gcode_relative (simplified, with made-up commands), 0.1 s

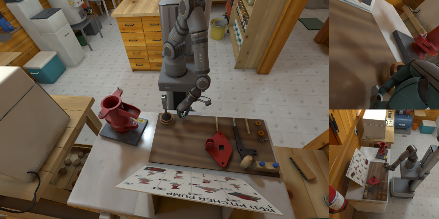R 377 66 40, 0 0 -100, 46 -89 0, 3, tips 13 29 104, 13 51 105, 5 37 57. Base. Camera 879 89 722, -61 -15 -78, -13 99 -9

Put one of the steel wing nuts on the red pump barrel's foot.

G91 G1 X16.4 Y-4.5 Z10.3 A0.5 B-0.9 C1.0 S0.0
